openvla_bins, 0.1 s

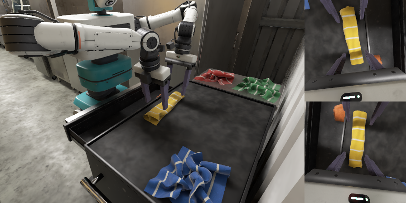R 17 4 682, 13 74 66, 79 33 -53, 76. L 105 -54 780, -13 92 38, -79 -33 52, 76. Base. Camera 1382, 0 -85 -53

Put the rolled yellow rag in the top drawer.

126 129 131 127 127 126 110 125 129 131 127 129 127 110 128 128 128
